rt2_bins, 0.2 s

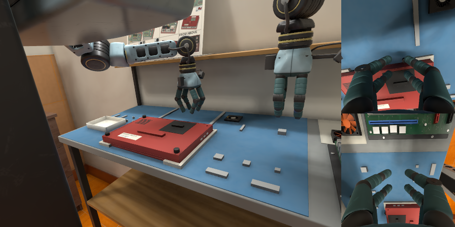R 368 -228 927, 0 0 -100, -100 0 0, 26, tips 19 -21 131, 19 21 131, -19 21 131, -19 -21 131. L 464 88 878, -1 0 -100, -19 -98 0, 24, tips 19 20 131, 19 -20 131, -19 -20 131, -19 20 131. Base. Camera -114 -250 1073, 76 57 -30, 57 -81 -11

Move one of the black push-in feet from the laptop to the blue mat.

0 128 128 128 128 128 128 195 128 128 128 128 128 128 128 128 128 128 128 128 129 119 122 128 128 148 201 128 128 128 128 128 128 128 128 128 128 128 128 128 128 128
